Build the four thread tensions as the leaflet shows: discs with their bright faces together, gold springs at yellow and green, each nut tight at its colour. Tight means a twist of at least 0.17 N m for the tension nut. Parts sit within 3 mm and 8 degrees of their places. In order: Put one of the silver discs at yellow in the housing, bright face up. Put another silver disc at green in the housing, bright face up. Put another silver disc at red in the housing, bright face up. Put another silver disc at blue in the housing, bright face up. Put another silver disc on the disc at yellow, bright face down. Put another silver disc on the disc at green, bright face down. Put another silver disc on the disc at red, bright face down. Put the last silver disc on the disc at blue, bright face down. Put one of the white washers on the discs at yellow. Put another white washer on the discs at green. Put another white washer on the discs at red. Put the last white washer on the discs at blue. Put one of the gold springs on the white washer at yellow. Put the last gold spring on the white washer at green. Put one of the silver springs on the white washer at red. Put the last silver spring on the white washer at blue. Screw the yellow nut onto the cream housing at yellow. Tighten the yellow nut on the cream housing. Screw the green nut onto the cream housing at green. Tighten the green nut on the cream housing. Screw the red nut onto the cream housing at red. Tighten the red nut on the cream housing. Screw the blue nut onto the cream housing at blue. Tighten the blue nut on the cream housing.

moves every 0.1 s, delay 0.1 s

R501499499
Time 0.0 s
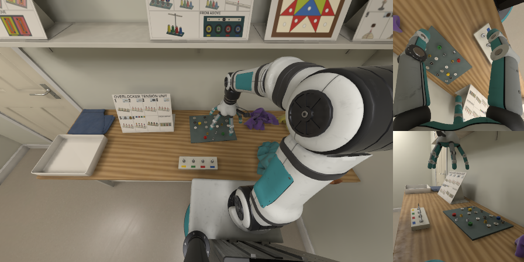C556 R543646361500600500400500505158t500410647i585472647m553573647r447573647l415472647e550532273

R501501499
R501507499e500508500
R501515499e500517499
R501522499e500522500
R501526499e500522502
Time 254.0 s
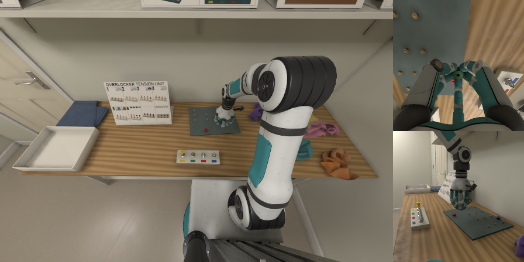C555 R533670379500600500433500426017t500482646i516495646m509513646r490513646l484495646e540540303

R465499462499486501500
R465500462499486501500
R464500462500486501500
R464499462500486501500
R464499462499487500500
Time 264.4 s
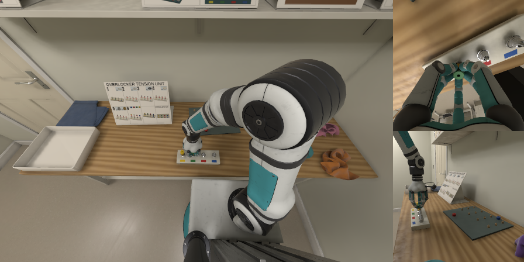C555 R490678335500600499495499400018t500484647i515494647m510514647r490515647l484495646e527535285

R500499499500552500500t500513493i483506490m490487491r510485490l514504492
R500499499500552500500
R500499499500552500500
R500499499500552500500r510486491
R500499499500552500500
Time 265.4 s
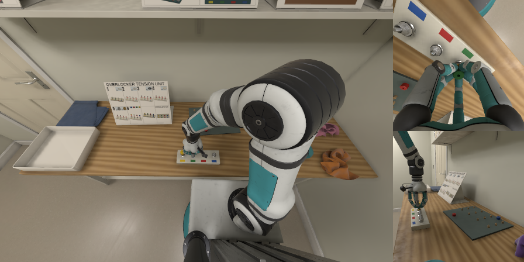C555 R494675338500600500411500545017t500484647i515494647m510513647r490514647l484495646e530532287

R500499500500552500500
R501499500500552500500
R501499500500552500500
R501499500500552501500
R501499500500552501500i484508490m489488491
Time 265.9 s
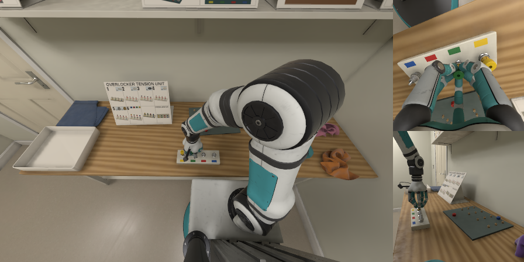C555 R494675338501600500489500599017t500484647i515494647m510513647r490514647l484495646e530532287

R501499500500552500500
R501499500500552500500
R501499500500552500500
R501499500500552500500
R501499500500552500500
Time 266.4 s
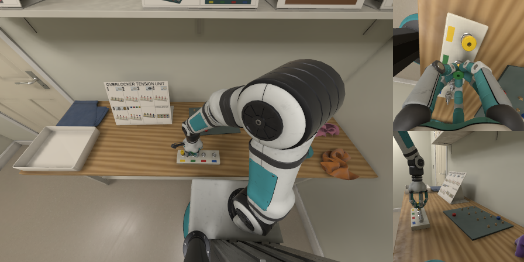C555 R494675338500600500578500563017t500484647i515495647m510514647r490514647l484495646e530532287

R501499499500552500500
R501499499500552500500i484506490r509485490
R502499499500552500500
R502499499500552500500
R501499499500551500500t500512494i485506492m491488492r509487492l512504493
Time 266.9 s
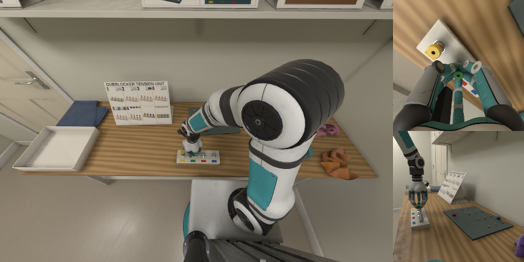C555 R490679335500600500595500470017t500484647i515495647m510514647r490514647l484494646e527535285

R501499499500535500500t500505498i493503497m496495497r504494497l506502497
Rt500499500i501500500m500501500r500500501l499500500
R501499499500501500500r500501500
R501499499500497500500m500501500r500500499
R501499499500482500500t500500499i500500499r499501499l500500499
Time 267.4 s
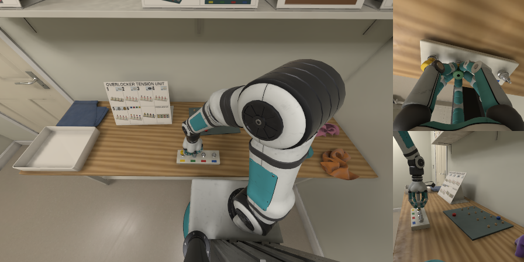C556 R494675338500600500576500435021t500482648i517494648m511515647r489515648l482494647e530532287

R501499499500462500500t500498499i501500499m501501499r499501499l498499499
R501499499500451500500t500494499i506498499m503504499r497504499l494498499
R501499499500449500500t500492499i508497499m504505500r497505500l492498500
R501499500500448500500t500495500i506498500m503504500r498504500l495499501
R501500500500448500500i502499500r499502500l498500501
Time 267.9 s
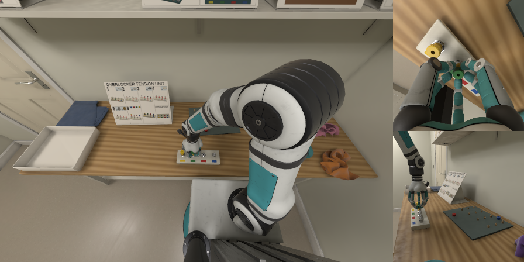C556 R494675338500600500600500506031t500475646i523493646m513519647r486519647l477492646e530532287

R501500499500449500500t500501500l501500501
R500499499500449501500
R501499499500449501500
R501499500500449500500
R501499500500448500500
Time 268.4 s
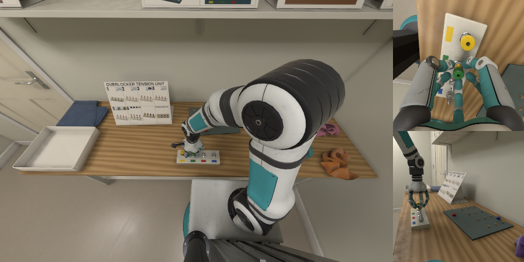C556 R494675338500600500550500587033t500475646i523492646m514520646r486520646l477492647e530532287

R501499499500448500500
R501499499500449500500
R501499499500449500500
R501500500500448500500
R501500500500448500500
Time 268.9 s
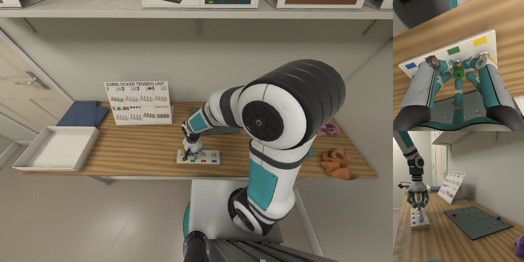C555 R494675338500600500455500589033t500475646i523492646m514520646r486520646l477492647e530532287

R501499499500449500500
R501499499500449500500
R501499499500449500500
R500499500500449500500
R500499499500448500500
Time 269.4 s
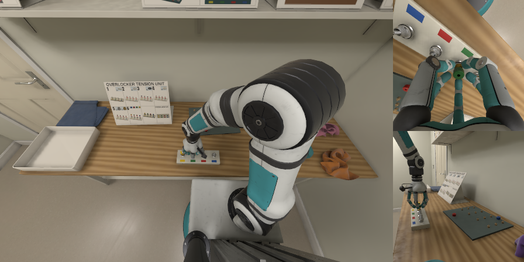C555 R494675338500600500400500502033t500475646i523492646m514520646r486520646l477492647e530532287

R501499499500448500500
R501499499500449500500
R501499500500449500500
R501500500500448500500
R501500499500448501500
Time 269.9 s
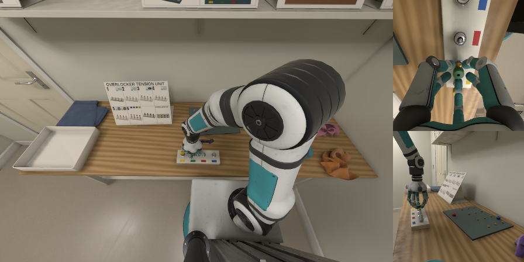C556 R494675338500600500435500424033t500475646i523492646m514520646r486520646l477492647e530532287

R501499499500449501500
R501499499500449500500t500503500i498501500m499498500r501498500l503501500
R501499499500448500500t500505500i496502500m498496500r503496500l505502500
R501499500500457500500l505502500
R501499500501477500500t500505500i495501500m497496500r503496500l505502500
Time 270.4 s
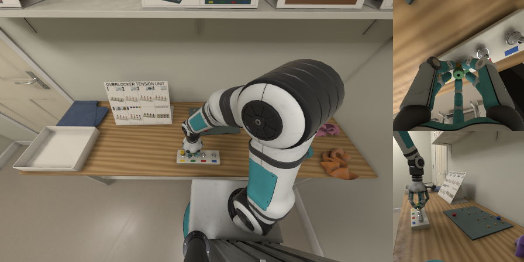C556 R494675338500600499532499405026t500480646i521494647m513517647r488517647l480493647e530532287

Rt500505500i495501500m497496500r503496500l505502500
Rt500505500i495501500m497496500r503496500l506502500
Rt500500499i495502500m498498500r500499500l504501500
R501500499500508500500t500502498i497501498m498497498r502497498l504501497
R501500499500529500500t500507497i492503495m494492495r506492495l510503494
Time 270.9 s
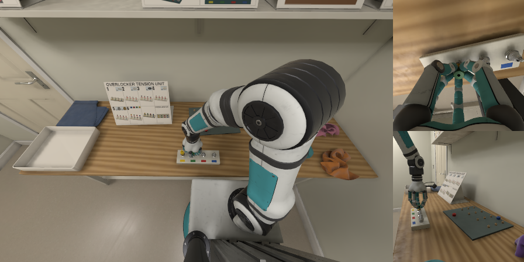C555 R494675338500600500537500407021t500482647i517494648m511515648r489515647l484495648e530532287

R501500499500546500500t500511495i487505492m491488492r509487492l515505491
R501499499500551500500t500511494i485506491m490488491r509487491l516505490
R501499499500551501500m490488491
R501499499500552501500
R501499499500552500500t500510495
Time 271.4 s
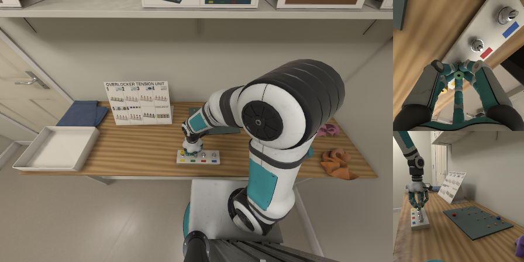C555 R490679335500600500454500411017t500484646i516494646m511514646r490514646l485495647e527535285

R501499499500552500500
R501499499500552500500
R501499499500552500500
R500499499500552500500
R500499499500552500500
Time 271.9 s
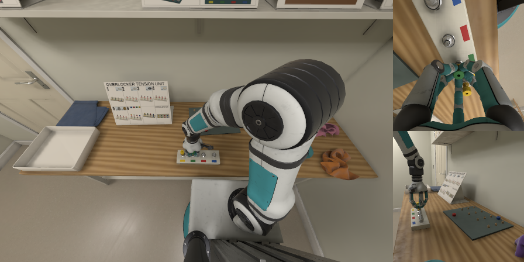C555 R490679335500600500400500491017t500484646i516494646m511514646r490514646l485495647e527535285

R501499499500552500500
R501499499500552501500
R500499500500552501500
R500499500500552500500
R500499500500552500500
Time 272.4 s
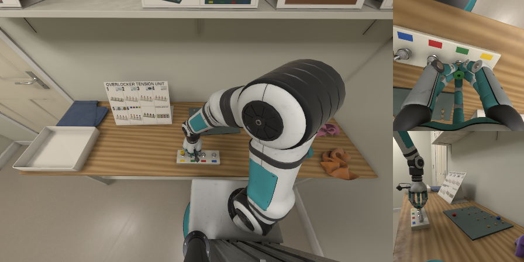C555 R490679335500600500438500578017t500484646i516494646m511513646r490514646l485495647e527535285

R500499500500552500500r508488492l516504491
R501499500500552500500
R501499500501551500500
R501499500501551500500i486507491m489489492
R501499500500552500500
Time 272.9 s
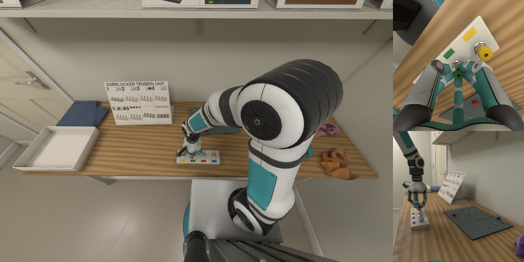C555 R494676338501600500532500595017t500484646i516494646m511513646r490514646l485495647e530532287

R501499500500552500500
R501499500500552500500
R501499500501552500500
R501499500501552500500
R501499500500552500500
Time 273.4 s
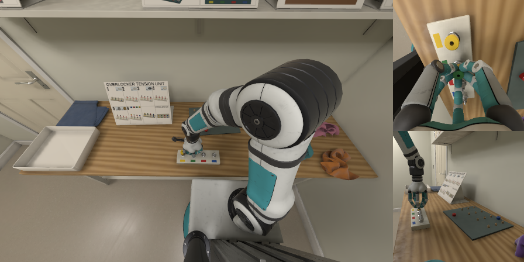C555 R494676338501600500597499525017t500484646i516495646m510514646r489513646l485494647e530532288

R501499500500552500500
R501499499500552500500i487505492m491488492
R501499499501549500500t500508496i489504494m492490494r508490494l513504493
R501499499501531500500t500503499i496502498m497496498r503496498l505501498
R501499499500510500500t500499500i501500500m499500500r499500500l500499500
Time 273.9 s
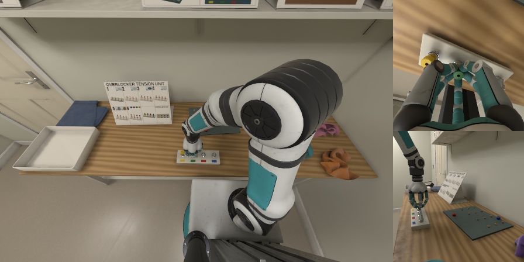C555 R490679335500600500578500437018t500484646i516495646m510514647r490514646l484495647e527535285

R501499499500500500500m500501500r499500500l499500500
R501499499500495500500t500499499r499500499l499500499
R501499499500478500500i500500499m500501499r500501499l499500499
R501499500500459500500t500498499i502499499m501502499r499502499l498499499
R501499499500450500500t500494500i506498500m504505500r497505500l493498500
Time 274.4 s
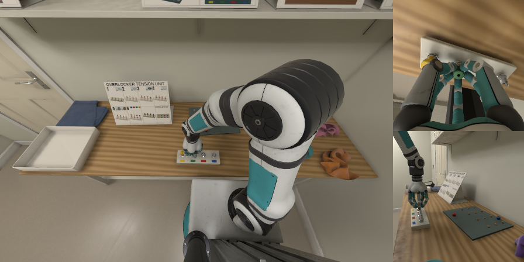C555 R490679335500600500589500454022t500481646i518494646m511516647r488515646l482494647e527535285

R501499499500449500500t500494500l494498500
R501499499500448500500t500496501i504499501m502502501r498503501
R501500500500448500500m501501500l499500500
R501500500500449500500
R501499500500449500500
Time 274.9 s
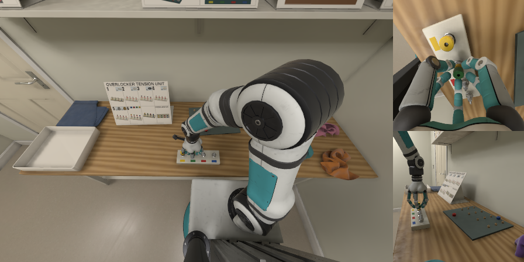C556 R494676338501600500583499556033t500476647i523492647m514520647r485520647l477492646e530532287

R501499499500448500500
R501499499500448500500
R501499499500449500500
R501499499499449500500
R501499500499449500500
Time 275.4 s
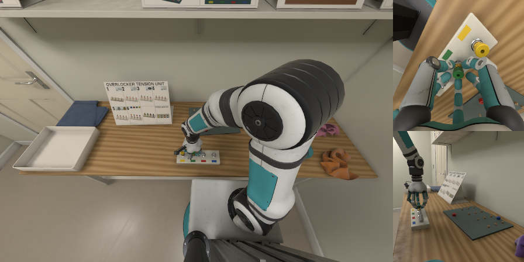C556 R494676338500600500509500600033t500476647i523492647m514520647r485520647l477492646e530532287

R501500500500449500500
R501500499500448500500
R501499499500448500500
R501499499500449500500
R501499499500449500500
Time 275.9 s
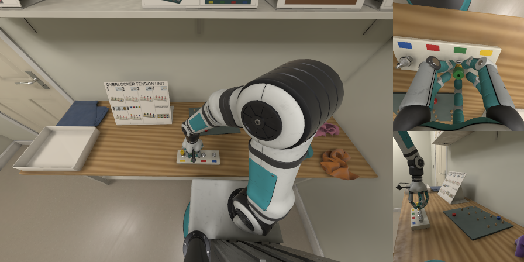C556 R494676338500600500422500562033t500476647i523492647m514520647r485520647l477492646e530532287

R501499500500448500500
R501499500500448500500
R501499499500449500500
R500499499500449500500
R500499499500449500500
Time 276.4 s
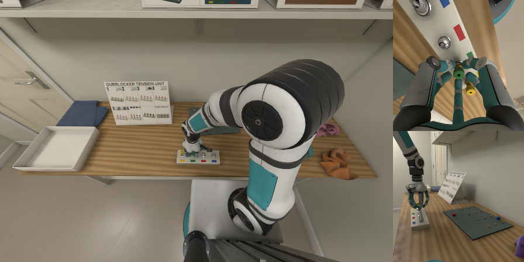C556 R494676338500600500405500469033t500476647i523492647m514520647r485520647l477492646e530532287

R501500499500449500500
R501500499500448500500
R501499500500448500500
R501499500500449501500t500501500r501499500
R501499499500449501500t500504500i496501500m498497500r503497500l503501500
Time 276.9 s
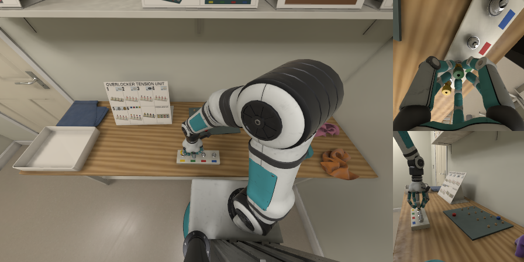C556 R494676338500600500473500404033t500476647i523492647m514520647r485520647l477492646e530532287

R501499499500448500500t500505500i495502500m497496500r504496500l504502500
R501499499500460500500t500505500m497496500r504495500l504502500
R501499499500481500500t500505500i495502500m497496500r503495500l505502500
Rt500505500i495502500m497496500r503495500l505501500
Rt500502500i495502500m497496500l505501500
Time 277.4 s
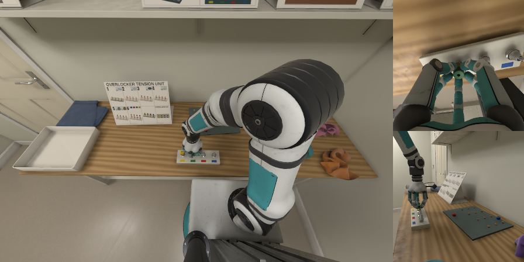C556 R494676338500600500539500408021t500482647i518494647m511516647r489515648l482494647e530532287

Rt500500499i499500499m500499500r501499499l505501500
R501500500500512500500t500506497i493502496m496495497r505493496l505502497
R501500500500533500500t500510495i488504493m493490493r508489492l511504493
R501500500500548500500t500512495i485505492m491488492r509487491l513504492
R501500499500552500500t500512494i484505491m491487491r510485490l514503492
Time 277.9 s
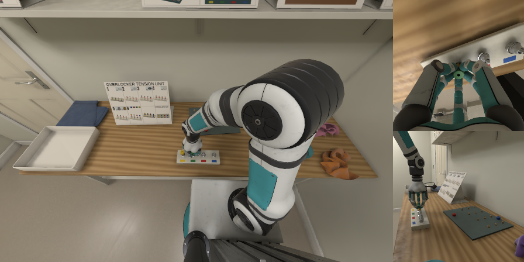C555 R494676338500600500506500400018t500483647i517494647m510514647r490514647l484496646e530532287

R501499499500552500500i484506491m490487491l514503492
R501499499500552500500
R501499499500552500500
R501499499500552500500
R501499499500552500500
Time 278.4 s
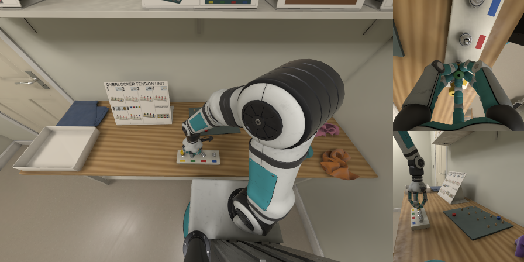C555 R490679335500600500420500440017t500484647i516495647m510514647r490513647l484495646e527535285

R501499499500552500500
R501499499500551500500
R501499499500551500500
R501499499500552500500
R501499499500552500500
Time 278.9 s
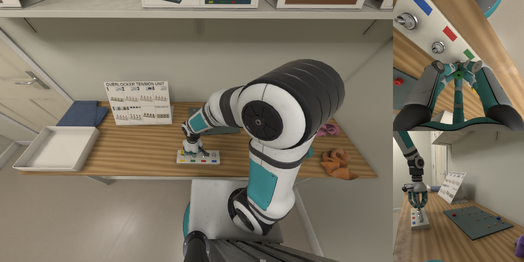C555 R490679335500600500406500533017t500484647i516495647m510514647r490513647l484495646e527535285

R501499500500552500500
R501499500500552500500
R501499499500552500500
R500499499500552500500
R501499500500552500500
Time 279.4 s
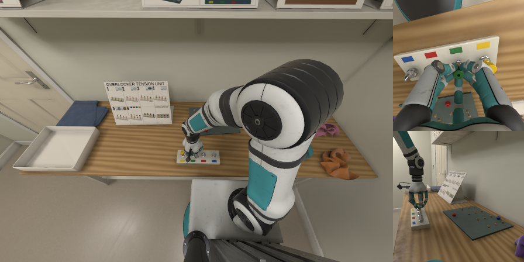C555 R494676338501600500478500597017t500484647i516495647m510514647r490513647l484495646e530532287

R501499500501552500500
R501499500501552500500
R501499500500552501500
R501499500500552501500
R501499500500552500500
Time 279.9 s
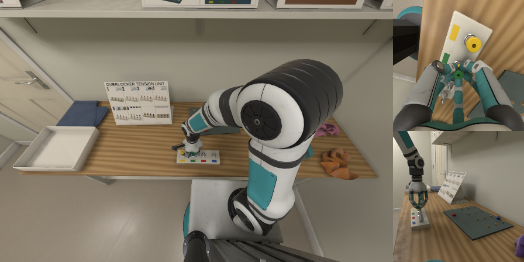C555 R494676338500600500570500572017t500483647i516495647m510514646r490513647l484495646e530532288

R501499500500552500500
R501499500500552500500
R501499500500552500500
R501499500500551499500
R501499500500551499500i485506491m492487491l515503491
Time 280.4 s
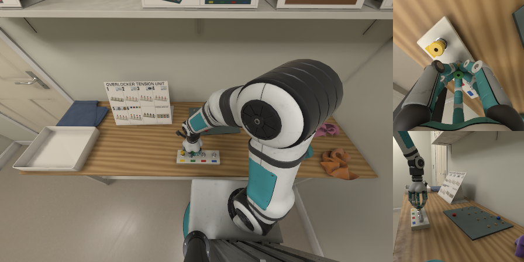C555 R494676338500600499598500481017t500483647i516495647m509514646r490513647l484495646e530532288

R501499499501547500500t500508496i489504494m494491494r507490494l511503494
R501499499501527500500t500502499i497501499m498497499r502497499l503501499
R501499500500507500500t500499500i500499500m500501500r499500500l499500500
R501499500500499500500i501500500
R501500499500492500500t500499499m500500499r500500499l499500499
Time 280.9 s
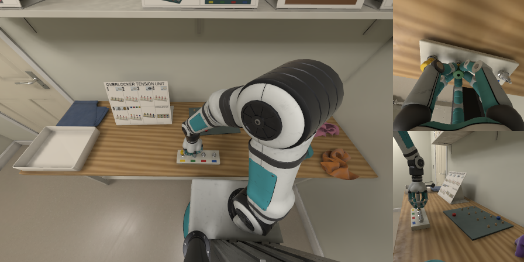C555 R494676338500600500575500434020t500482647i517494647m510515647r489514648l482495647e530532287

R501500499500474500500i501500499m501500499r500501499l500499499
R501500500500457500500t500497500i503499500m502502500r499503500l497499500
R501499500500450500500t500493500i506498499m505506500r496507499l493498500
R501499499500449500500t500494500i505498500m504505500r497505499
R501499499500449500500t500497500m502502500l497499500
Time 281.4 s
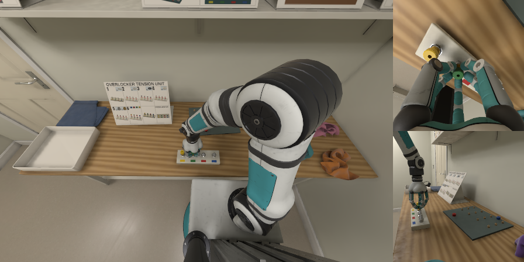C556 R494676338500600500600500494029t500477647i521493646m513519646r487518647l478493646e530532287

R501499499500449500500
R501499499500449500500
R501499499500449500500
R501499500500449500500
R501500500500450500500r500499500
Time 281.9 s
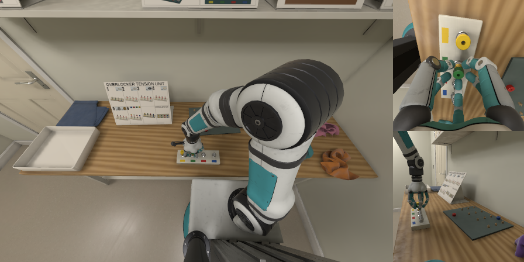C556 R494676338501600500561499580033t500475647i523493647m514520647r485520646l476493646e530532287

R501500500499450500500
R501499499499449500500
R501499499500449500500
R501499499500449500500
R500499499500449500500
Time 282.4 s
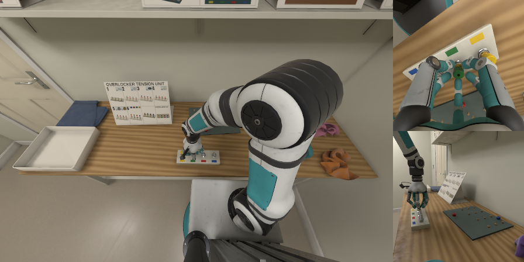C555 R491679335500600500467500595033t500475647i523493647m514520647r485520646l477493646e527535285

R500499500500449500500
R501499499500449500500
R501500499500449500500
R501500499500449500500
R501499500500449500500
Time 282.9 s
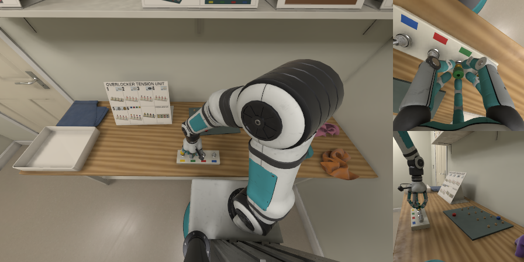C556 R494676338500600500404500527033t500475647i523493647m514520647r485519646l477493646e530532287

R501499500500449500500
R501499499500449500500
R501499499500449500500
R501499499500449500500
R501499500500450500500
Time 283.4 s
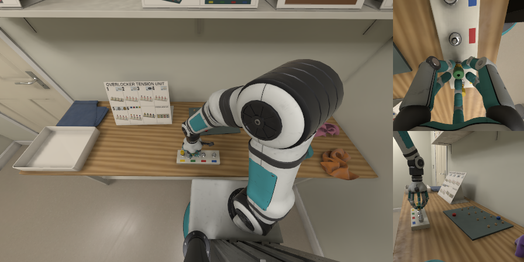C556 R494676338500600500424500435033t500475647i523493647m514520647r485519646l477493646e530532287

R501499500500450500500
R501499499500449500500t500502500i499500500m500499500r501500500l501500500
R501500499500449501500t500505500i496501500m498496500r503497500l504501500
R501500499500450501500t500506500i495502500m497496500
R501499499500464500500t500506500i495502500m497496500r503496500l505501500
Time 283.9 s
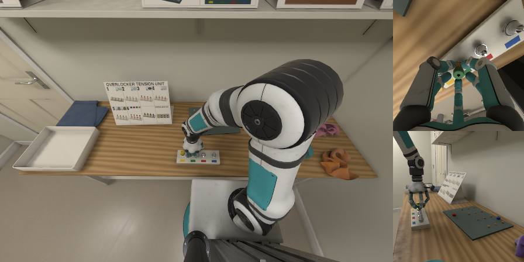C556 R494676338500600500510500401028t500478647i521493647m513518647r487518646l478493647e530532288

R501499499500485500500t500506500i495502500m497496500r503496500l505502500
Rt500506500i495502500m497496500r503496500l505502500
Rt500500499i495502500m498498500r503496500l505502500
Rt500504497i496501498m498497498r502498498l503501498
R501500499500515500500t500509495i490503494m494491494r506492494l510503494
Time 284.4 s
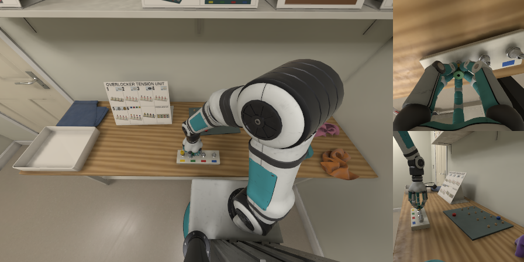C555 R490679335500600500533500406020t500482648i517495648m511515648r489515648l483495648e527535285

R501500499500536500500t500515493i483505489m490486490r510487490l516505490
R501499499500548500500t500516491i481507487m487484488r511484488l519506488
R501499499500550500500r510484489
R500499499500550500500l519505489
R500498499500551500500t500515492
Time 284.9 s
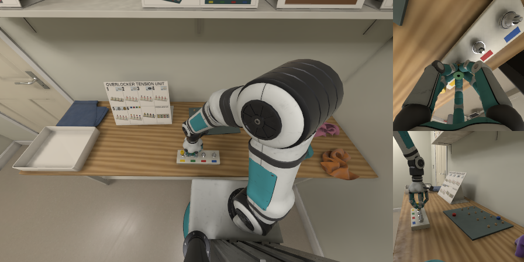C555 R491679335500600500461500408017t500484647i515495646m510513646r491515646l484495646e527535285

R500498499500551500500
R500499499500550500500
R500499499500550500500
R500498500500551500500
R500498500500551500500
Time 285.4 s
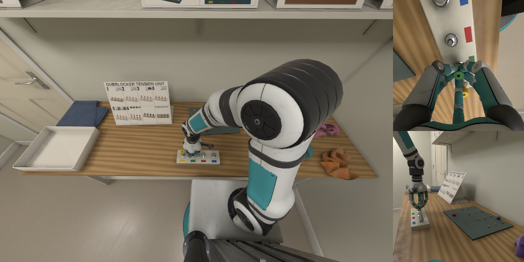C555 R490679335500600500402500480017t500484647i515495646m510513646r490514646l484495646e527535285

R500499500500550500500
R500499500500550500500
R500498500501550500500i482507489r509483489
R501498500501551501500
R501499500500551501500
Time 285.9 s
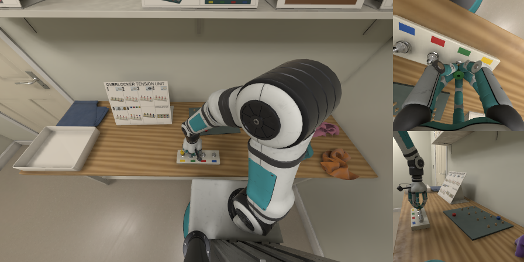C555 R494676337501600500428500569017t500484647i515495646m510513646r490514646l484495646e530532287

R501499500500549500500
R501498500500539500500
R501498500500528500500
R501499500500523500500
R501499500500522500500
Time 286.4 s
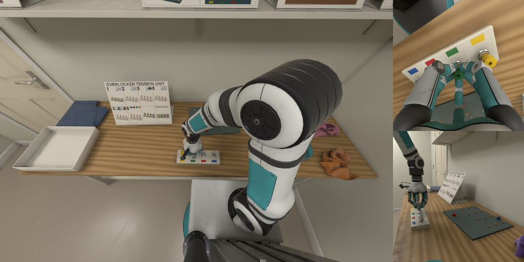C555 R494676337501600500494500600017t500484647i515494646m511513646r491514646l484495646e530532288

R501498500501521500500
R501498500501521500500i482509488m485486488r507482489l519503489
R501499500500522501500
R501498500500522501500
R501498500500521500500
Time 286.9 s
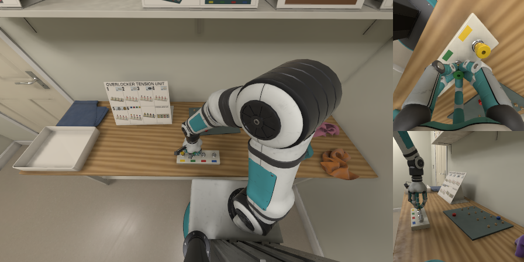C555 R494676338500600500534500594017t500484647i515494646m511512646r491514646l484496646e530532288

R501499500500521500500i483511488m484487488l519502489
R501498500500522500500
R501498500501522500500
R501499500501522500500l519501489
R501498500500522500500
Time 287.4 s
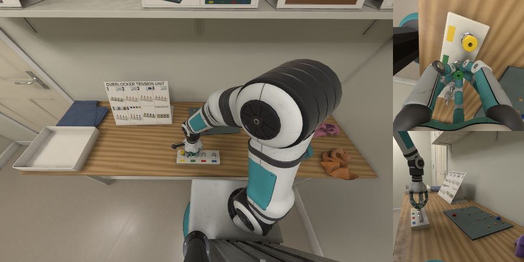C555 R494676337500600500572500570017t500484647i515494646m512512646r491514646l484496646e530532288

R501498500500522500500
R501499500500522500500i483513488m482488488r506481490l520499489
R501498500500522500500
R501498500500521500500
R501499500500514500500i484514488m481489488r505481489l520497489
